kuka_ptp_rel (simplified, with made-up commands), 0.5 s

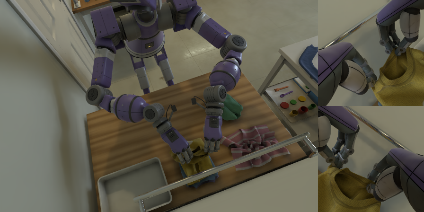R joints 98 30 -66 89 20 -48 52, 719 -49 155, 50 14 -85, 82 23 52, 0, tips 14 48 121, 22 55 125, 3 56 123, -13 52 122. L joints 104 33 -74 86 35 -36 43, 716 40 150, 45 -22 -87, -78 39 -50, 0, tips 15 -48 121, 20 -55 125, 4 -51 124, -13 -49 122. Torso joints 329. Base. Camera 873 -133 872, -50 6 -86, 32 94 -11

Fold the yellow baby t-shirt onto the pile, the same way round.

R: PTP_REL {A1 -2.36, A2 -3.74, A3 0.79, A4 -9.04, A5 -5.24, A6 7.23, A7 0.87}
L: PTP_REL {A1 -2.99, A2 -4.13, A3 1.10, A4 -8.95, A5 -4.34, A6 6.66, A7 -0.21}
